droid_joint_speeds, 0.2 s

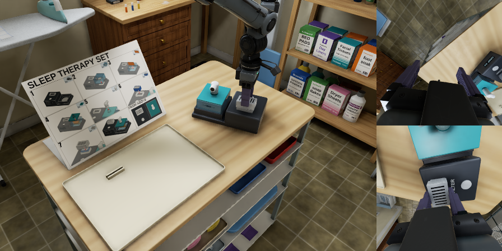R joints 64 -2 -110 45 -61 -11 -25, 503 -47 115, 4 -9 -99, 24 97 -8, 45. L joints 23 3 7 76 1 -99 -9, 556 319 226, 0 0 -100, 0 -100 0, 94. Torso joints 786. Base. Camera 415 -949 742, -10 75 -65, 99 15 1

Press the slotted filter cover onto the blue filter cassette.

[-0.02, 0.17, 0.08, 0.09, 0.15, 0.16, -0.12, 0.63, 0.00, 0.00, 0.00, 0.00, 0.00, 0.00, 0.00, 0.00, 0.000, 0.000, 0.000, 0.00]
